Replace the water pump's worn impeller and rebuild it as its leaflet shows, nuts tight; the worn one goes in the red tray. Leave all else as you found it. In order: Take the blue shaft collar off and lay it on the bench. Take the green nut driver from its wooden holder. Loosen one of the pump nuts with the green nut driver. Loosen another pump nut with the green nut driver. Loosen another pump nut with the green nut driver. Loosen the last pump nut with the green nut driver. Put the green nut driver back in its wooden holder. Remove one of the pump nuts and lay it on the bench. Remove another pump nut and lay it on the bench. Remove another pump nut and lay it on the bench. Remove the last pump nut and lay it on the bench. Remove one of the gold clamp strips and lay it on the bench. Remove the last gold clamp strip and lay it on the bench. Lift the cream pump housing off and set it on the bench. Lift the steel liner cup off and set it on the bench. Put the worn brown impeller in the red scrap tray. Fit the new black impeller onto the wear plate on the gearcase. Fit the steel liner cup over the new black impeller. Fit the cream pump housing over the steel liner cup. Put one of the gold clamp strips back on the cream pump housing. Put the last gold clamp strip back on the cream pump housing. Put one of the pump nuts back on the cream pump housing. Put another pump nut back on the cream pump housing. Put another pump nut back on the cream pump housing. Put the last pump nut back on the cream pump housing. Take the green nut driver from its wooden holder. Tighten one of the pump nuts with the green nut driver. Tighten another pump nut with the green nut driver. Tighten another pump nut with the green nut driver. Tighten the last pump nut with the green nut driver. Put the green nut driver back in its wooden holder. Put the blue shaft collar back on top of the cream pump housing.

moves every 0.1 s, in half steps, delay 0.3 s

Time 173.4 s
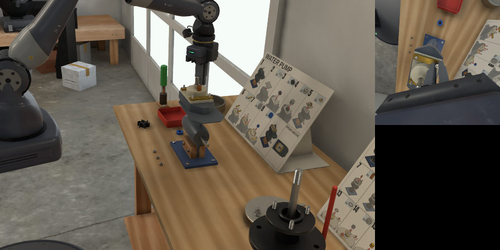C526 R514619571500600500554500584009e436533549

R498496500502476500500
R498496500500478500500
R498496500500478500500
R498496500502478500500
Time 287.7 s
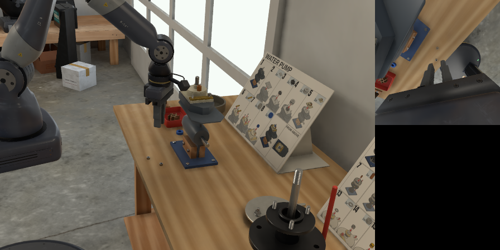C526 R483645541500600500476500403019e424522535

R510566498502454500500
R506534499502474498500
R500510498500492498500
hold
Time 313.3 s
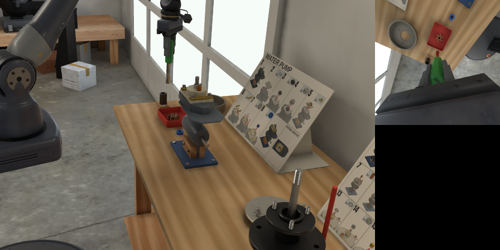C526 R487613631500600500465500406026e426536574

R521456400500382500500
R521456398500382500500
R521458400500382500500
R521458400500382500500
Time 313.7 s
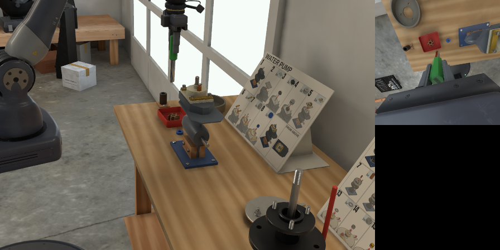C526 R491603610500600500550500413026e423528562

R519462402500386500500
R518468406500386500500
R517474414500386500500
R512488435500400500500
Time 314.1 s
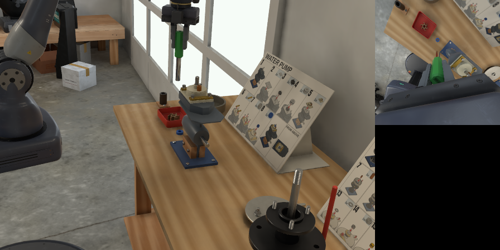C526 R496594588500600501599500483026e420523551

R509500456500420500500
R505504477500452500500
hold
hold
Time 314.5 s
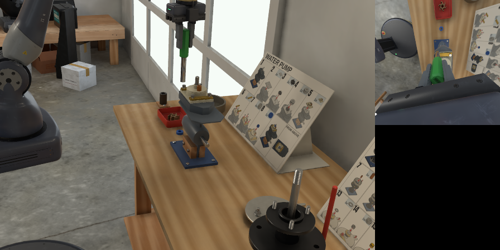C526 R500589570500600501580500559026e419521544

hold
hold
hold
R496498501
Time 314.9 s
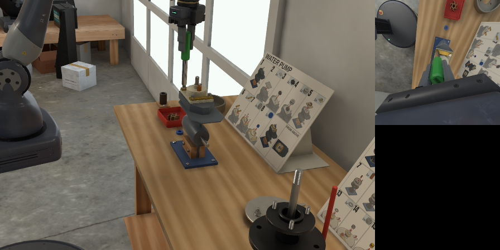C526 R501590567500600500566500575026e420521543

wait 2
R500498500500498500500
hold
R498500498
R498500498
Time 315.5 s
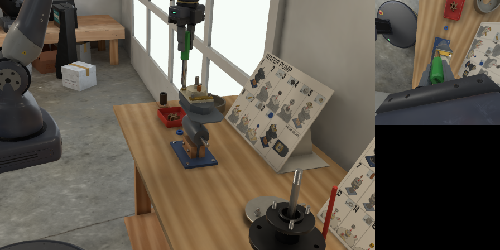C526 R500590568500600500566500575026e420521543

R500502500
R500508500
R500512498
R498514498
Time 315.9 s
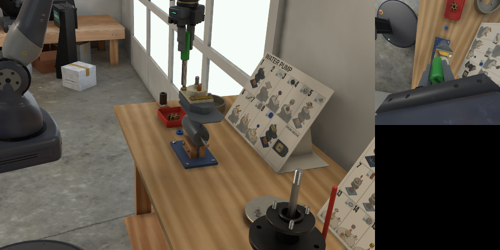C526 R500590568500600500566500575026e420521544

R498514500
hold
hold
R500498500500548500500
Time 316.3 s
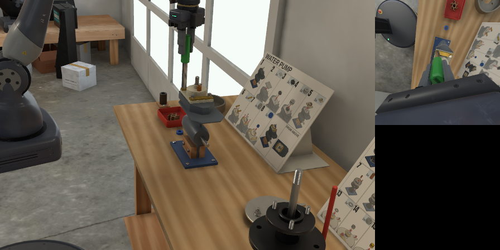C526 R501593568500600500566500575026e420521544

R500492500500596500500
R500490500500614500500
R500492500500614500500
R500496500500612500500
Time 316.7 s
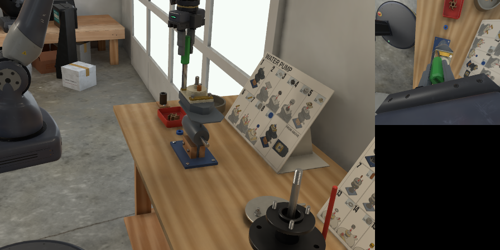C526 R501593568500600500575500566026e420521544

R500498500500614500500
R500498500500612500500
R500498500500614498500
R500498500500614498500
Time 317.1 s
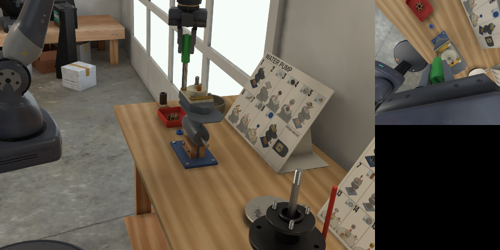C526 R501592568500600500599500487026e421521544

R500498498500614498500
R500498498502614500500
R500498498502612498500
R500498498500612498500
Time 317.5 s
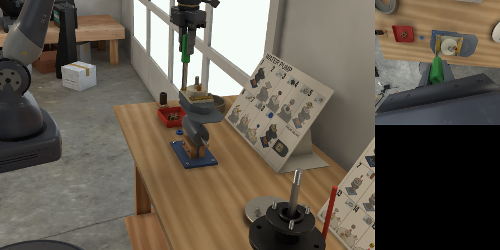C526 R501592568500600499556499417026e421522544

R498498498500612498500
R498498498500614498500
R498498498500614498500
R498498498500614500500
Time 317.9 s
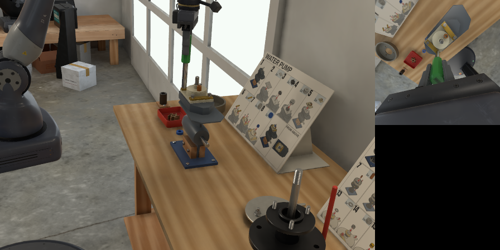C526 R501592567500600499475499403026e421522544

R498498498500612500500
R498498498500614498500
R498498500500614498500
R498498500500614498500
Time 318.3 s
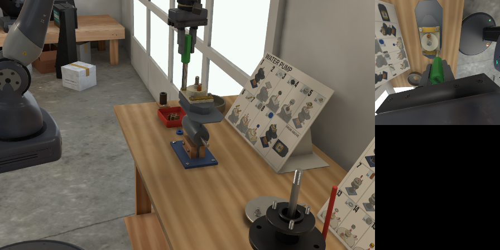C526 R501592567500600500411500455026e421521544

R498498500500612498500
R498498500500614498500
R498496500500604498500
R498490500500564500500
